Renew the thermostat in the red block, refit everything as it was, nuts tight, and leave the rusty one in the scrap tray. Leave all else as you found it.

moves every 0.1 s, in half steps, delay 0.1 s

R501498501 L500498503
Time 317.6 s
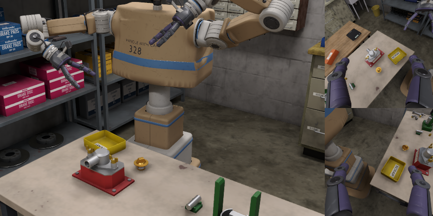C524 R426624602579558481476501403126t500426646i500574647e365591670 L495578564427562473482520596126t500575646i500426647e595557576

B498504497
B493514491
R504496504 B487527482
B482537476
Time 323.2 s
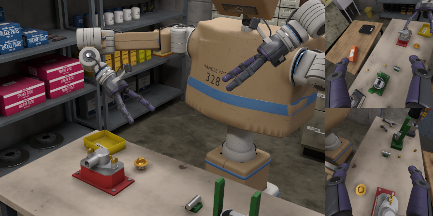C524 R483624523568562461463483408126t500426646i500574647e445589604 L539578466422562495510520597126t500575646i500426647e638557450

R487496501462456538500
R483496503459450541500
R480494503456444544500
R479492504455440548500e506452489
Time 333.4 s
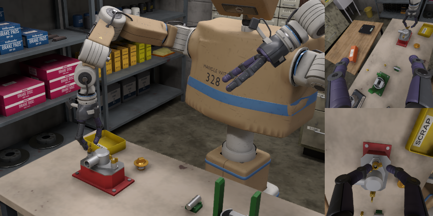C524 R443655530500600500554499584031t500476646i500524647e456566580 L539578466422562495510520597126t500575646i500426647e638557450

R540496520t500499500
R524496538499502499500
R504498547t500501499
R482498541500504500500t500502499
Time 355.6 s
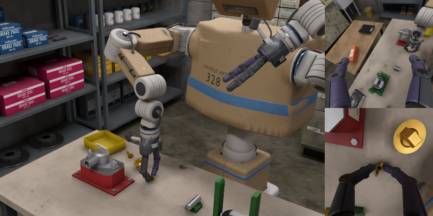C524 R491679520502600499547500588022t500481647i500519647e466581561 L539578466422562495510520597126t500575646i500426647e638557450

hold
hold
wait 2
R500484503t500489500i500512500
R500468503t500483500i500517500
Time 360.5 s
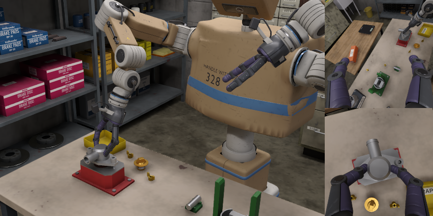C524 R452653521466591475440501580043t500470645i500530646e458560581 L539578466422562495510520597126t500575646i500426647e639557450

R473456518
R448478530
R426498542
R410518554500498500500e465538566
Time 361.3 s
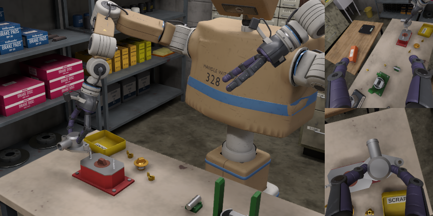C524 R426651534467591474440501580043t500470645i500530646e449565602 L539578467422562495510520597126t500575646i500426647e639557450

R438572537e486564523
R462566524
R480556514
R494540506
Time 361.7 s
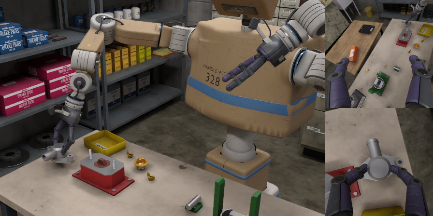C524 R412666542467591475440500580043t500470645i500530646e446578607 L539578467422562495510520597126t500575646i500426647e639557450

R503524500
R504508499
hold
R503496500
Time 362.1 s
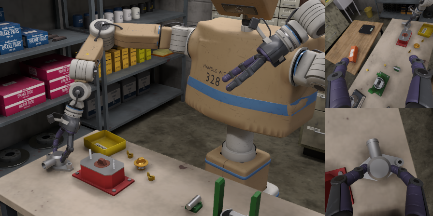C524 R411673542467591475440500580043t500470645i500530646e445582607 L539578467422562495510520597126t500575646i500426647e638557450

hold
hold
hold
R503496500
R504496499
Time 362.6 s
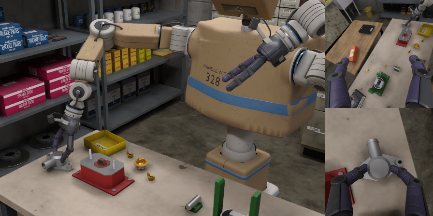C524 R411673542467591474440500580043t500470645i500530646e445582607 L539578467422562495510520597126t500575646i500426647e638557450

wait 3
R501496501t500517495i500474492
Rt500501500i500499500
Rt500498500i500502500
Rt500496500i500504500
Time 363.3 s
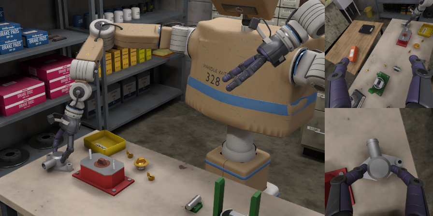C524 R412673542467591475440500580046t500469646i500532647e446582606 L539578467422562495510520597126t500575646i500426647e638557450

Rt500490500i500509500
Rt500490500i500509500
Rt500494500i500506500
hold
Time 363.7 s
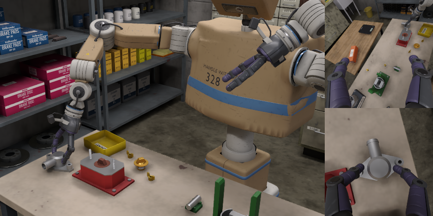C524 R412673542467591474440500580065t500459646i500540647e445582606 L539578467422562495510520597126t500575646i500426647e638557450

R501490501
R501476501
R501464501
R501460501
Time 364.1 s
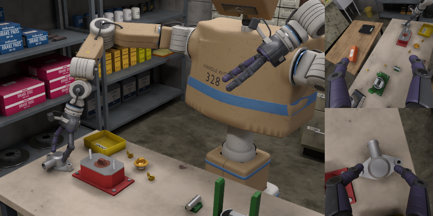C524 R412670542467591474440500580066t500459646i500541647e446581607 L539578467422562495510520597126t500575646i500426647e638557450

R501470501
R501482501
hold
hold
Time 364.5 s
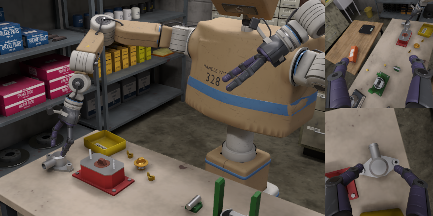C524 R412665542467591474440500580066t500459646i500541647e446578608 L539578467422562495510520597126t500575646i500426647e638557450

hold
R511488497501506499500t500512500i500488500
R521478490500516497500
R535472479501530493500t500512500i500488500
R551470472501546490500t500501500i500498500
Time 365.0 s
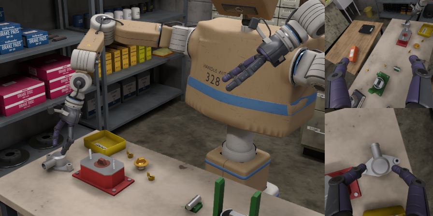C524 R413663541466591476444501583050t500467646i500533647e446577606 L539578467422562495510520597126t500575646i500426647e638557450

R566468462504560490500t500509498i500487497
R576470455504568490500t500504500i500495500e532470385
R582474452504572493500i500496500e549464371
R581476453504574499500t500505499i500492498e565464373
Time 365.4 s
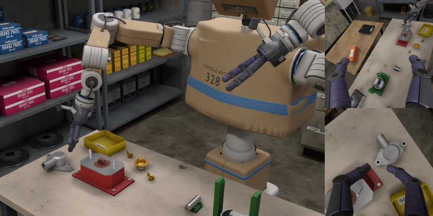C524 R426658534467594491480502598031t500476645i500523645e450572589 L539578467422562495510520597126t500575646i500426647e638557450

R581482453504574501500t500517495i500475491e579474373
R578486456504574504500t500504499i500493498e590486378
R571494460504568507500t500495502i500508503e595498391
R561504467503554508500e588514409
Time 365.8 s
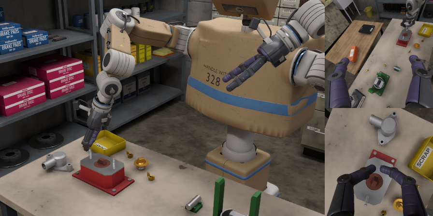C524 R443654525467594512532499595005t500486643i500508641e466566565 L539578466422562495510520597126t500575646i500426647e638556450

R542514477501536507500e565522438
R524520490501520504500t500498501i500504501e541522462
R508516500e520516480
R503504503500502500500
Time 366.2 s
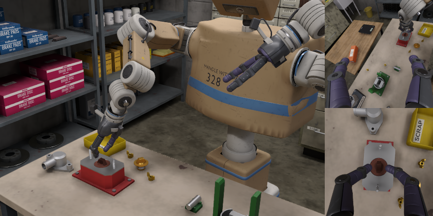C524 R452657520467591523557500582028t500477646i500522646e480569552 L540578466422562495510520597126t500575646i500426647e638556450

hold
hold
R500498503
R500500503t500505500i500496500
R500508503500502500500
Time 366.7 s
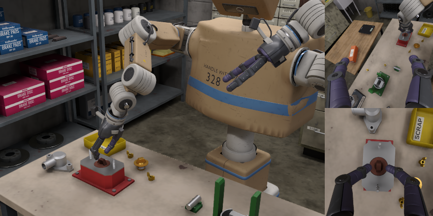C524 R452658520467591524558500581029t500476646i500522646e481569552 L540578466422562495510520597126t500575646i500426647e638556450

R500518503500506500500t500506500i500495500
R500524503t500505500i500495500
R501524504t500505500i500496500
R501514504t500505500i500495500
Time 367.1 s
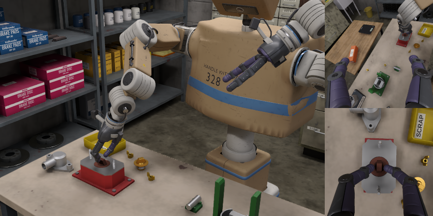C524 R452661520468591525560500580018t500483646i500517646e482572550 L540578466422562495510520597126t500575646i500426647e638556450

Rt500505500i500495500
Rt500506500i500495500
Rt500504498i500495498
Rt500512494i500483492
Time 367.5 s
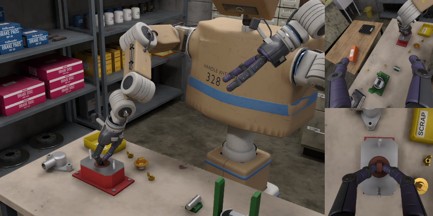C524 R452663520468591525560500580008t500488646i500513646e481574550 L539578466422562495510520597126t500575646i500426647e638556450

Rt500519489i500473485
Rt500521489i500470483
Rt500521489
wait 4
R500498506
hold
hold
R500484506
R500468506
R499448507
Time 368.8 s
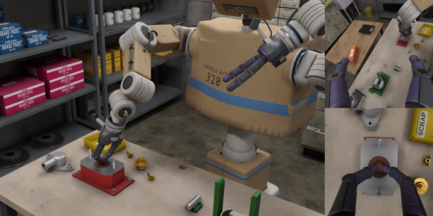C524 R452663520468591525560500580006t500489646i500512646e481573550 L539578466422562495510520597126t500575646i500426647e638556450

R501436513
R501434533
R500448557e475442542
R493472586e459446561
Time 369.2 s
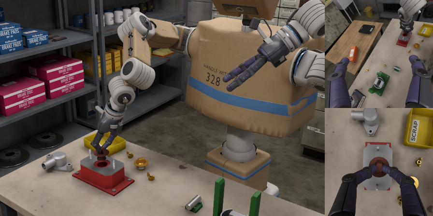C524 R452652523467591524560500580006t500489646i500512646e479565554 L540578466422562495510520597126t500575646i500426647e639556450

R490496612501498501500e448458575
R492508624
R493514626503498500500
R493522623504500501500
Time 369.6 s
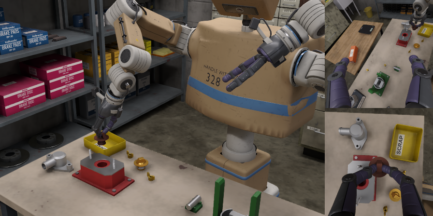C524 R449650543466591524559501580006t500489646i500512646e468555570 L539578466422562495510520597126t500575646i500426647e638557450

R493530617
R494536602503500500500
R496538581
R499536549
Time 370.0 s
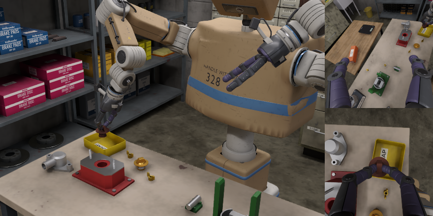C524 R447656566465590525559500581006t500489646i500512646e458556585 L539578466422562495510520597126t500575646i500426647e639557450

R500528525
R501516510
hold
hold
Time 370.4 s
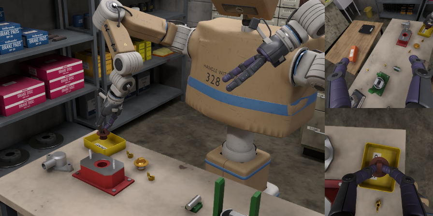C524 R446663573466590526559500581006t500489646i500512646e455561587 L539578466422562495510520597126t500575646i500426647e638557450

hold
hold
hold
R500498500
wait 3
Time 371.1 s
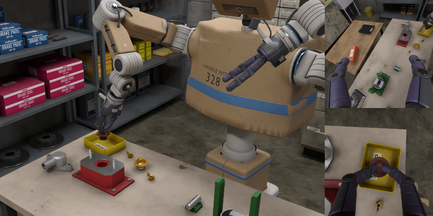C524 R446663573466590526559500581006t500489646i500512646e455561587 L539578466422562495510520597126t500575646i500426647e638557450

R503506503
R503518506501500499500
R503528506
R501532504501500499500
R501526501
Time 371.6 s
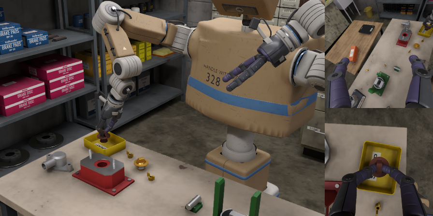C524 R446667573466590526559499581006t500489646i500512646e454564586 L539578466422562495510520597126t500575646i500426647e638557450

R501520501
hold
hold
hold
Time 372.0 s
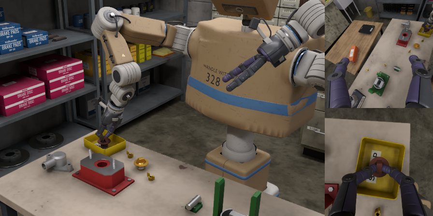C524 R446671573467590527559498581006t500489646i500512646e453568584 L539578466422562495510520597126t500575646i500426647e638557450

R501498501t500511495i500484493
Rt500501500i500499500
Rt500498500i500502500
Rt500496500i500504500
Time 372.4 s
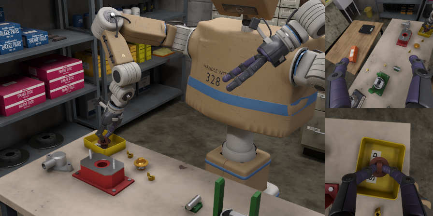C524 R446671573466590527559498581009t500488646i500513646e453568584 L539578466422562495510520597126t500575646i500426647e638557450

Rt500489500i500509500
Rt500489500i500510500
Rt500493500i500506500
hold
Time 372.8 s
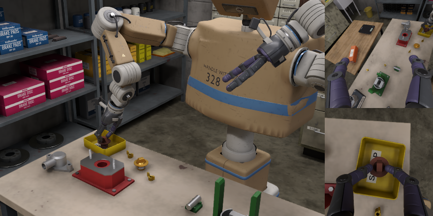C524 R446671573467590527559498581028t500477646i500522646e453568584 L539578466422562495510520597126t500575646i500426647e638557450

hold
hold
R500482503
R501466501
R507454496500496497500
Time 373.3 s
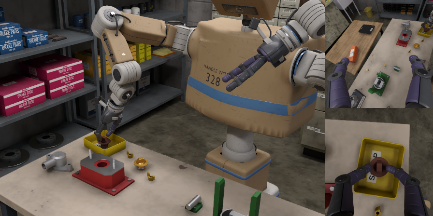C524 R446669573466590527559498581030t500477646i500523646e453567585 L539578466422562495510520597126t500575646i500426647e638557450

R516450487499488496500
R531454472499474493500
R548462455499462490500
R561474442499452487500
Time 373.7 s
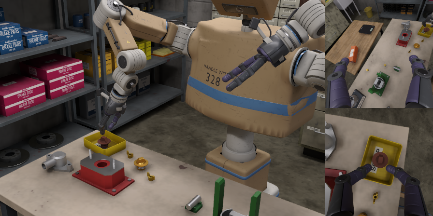C524 R451660569467592522548497588030t500477646i500523646e455560587 L539578467422562495510520597126t500575646i500426647e638557450

R569484434496444487500
R571494432496440490500e524488459
R569500431494440492500e527494453
R569508431496440493500e527504450
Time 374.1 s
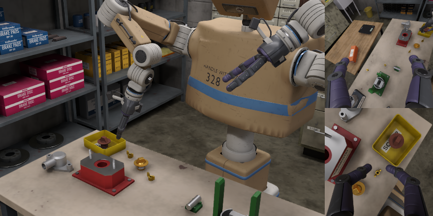C524 R466658555468595506509496600030t500477646i500523646e460556580 L539578466422562495510520597126t500575646i500426647e638557450

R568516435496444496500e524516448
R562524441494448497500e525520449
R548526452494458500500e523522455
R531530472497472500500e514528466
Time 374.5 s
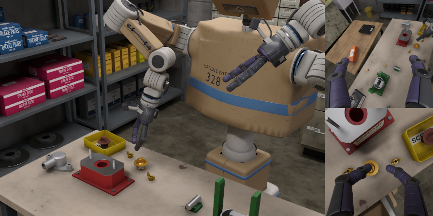C524 R479662541471595492470499595030t500477646i500523646e467558569 L540578466422562495510520597126t500575646i500426647e638557450

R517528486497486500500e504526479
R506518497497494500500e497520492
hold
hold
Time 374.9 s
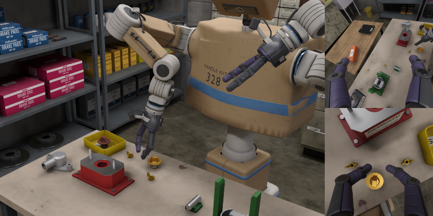C524 R483667538472595488460500592030t500477646i500523646e469562563 L539578466422562495510520597126t500575646i500426647e638556450

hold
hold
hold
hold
